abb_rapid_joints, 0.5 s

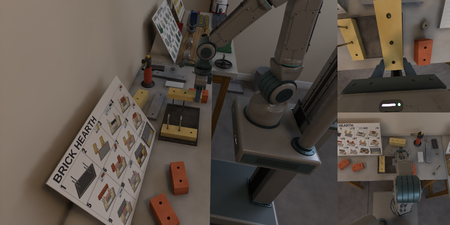R joints -20 3 -19 139 1 38 -1, 360 5 114, -1 -1 -100, 1 -100 1, 49. Torso joints 513. Base. Camera 397 753 683, 8 -73 -68, -98 -17 6
MoveAbsJ [-19.7,3.1,-19.0,139.3,1.2,38.1,-0.6], vmax, fine, tool0;
g_MoveTo 48.6;
Set_torso [513.1];
Set_base [0.0,0.0,0.0];

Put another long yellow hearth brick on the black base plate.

MoveAbsJ [-18.5,15.4,-18.9,143.2,12.0,22.6,-11.3], vmax, fine, tool0;
g_MoveTo 38.5;
